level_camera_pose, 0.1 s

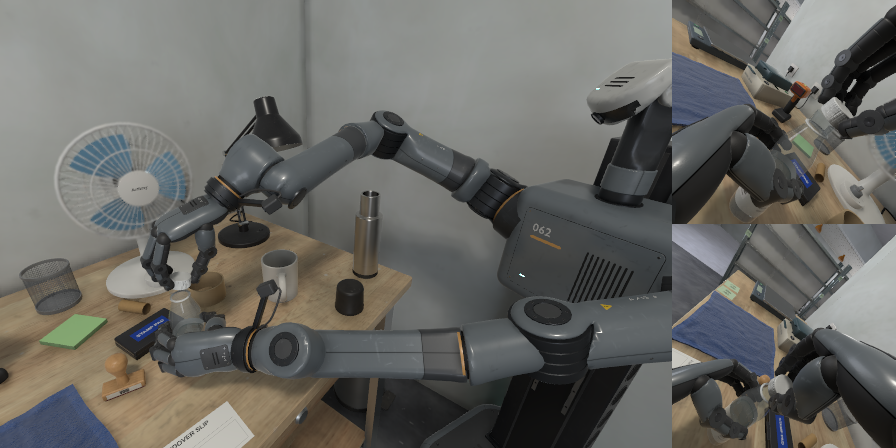R -243 296 417, -21 97 -10, -77 -23 -59, 22, tips 16 25 124, 25 64 124, 6 64 125, -14 58 121. L -252 395 415, -59 28 76, 79 0 62, 42, tips 17 -14 123, 26 -70 124, 6 -74 124, -15 -73 121. Camera 1377, 1 43 90, 100 -2 0
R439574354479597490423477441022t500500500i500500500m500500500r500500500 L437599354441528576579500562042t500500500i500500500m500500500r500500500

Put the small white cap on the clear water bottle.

R438575353478597489423476441008t504531489i499483494m500488495 L437599353441528575579500562026t499487498i500507498m500504499r500502499
